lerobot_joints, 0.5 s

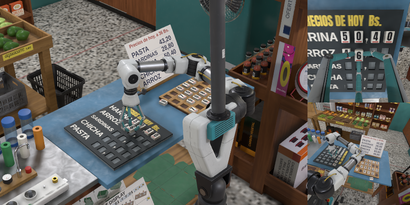R joints 91 22 -79 96 -95 99 102, 502 25 47, 0 1 -100, -87 50 0, 29, tips 0 -20 199, 18 11 199, -18 10 199. Torso joints 254. Base. Camera -830 1106 1383, 60 -56 -57, -67 -74 1
{"j1.pos": 91.1, "j2.pos": 22.5, "j3.pos": -79.3, "j4.pos": 95.9, "j5.pos": -95.0, "j6.pos": 98.6, "j7.pos": 102.4, "grip.pos": 16, "thumb_x.pos": 0.0, "thumb_y.pos": -20.2, "thumb_z.pos": 199.3, "index_x.pos": 17.9, "index_y.pos": 11.3, "index_z.pos": 199.4, "middle_x.pos": -17.9, "middle_y.pos": 10.4, "middle_z.pos": 199.2, "t1.pos": 254.0, "forward.pos": 0.0, "left.pos": 0.0, "turn_left.pos": 0.0}

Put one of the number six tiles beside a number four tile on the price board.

{"j1.pos": 89.8, "j2.pos": 22.7, "j3.pos": -80.1, "j4.pos": 96.1, "j5.pos": -96.2, "j6.pos": 97.4, "j7.pos": 101.8, "grip.pos": 8, "thumb_x.pos": 0.0, "thumb_y.pos": -12.5, "thumb_z.pos": 197.2, "index_x.pos": 6.6, "index_y.pos": 3.2, "index_z.pos": 195.2, "middle_x.pos": -10.2, "middle_y.pos": 6.6, "middle_z.pos": 196.6, "t1.pos": 254.0, "forward.pos": 0.0, "left.pos": 0.0, "turn_left.pos": 0.0}
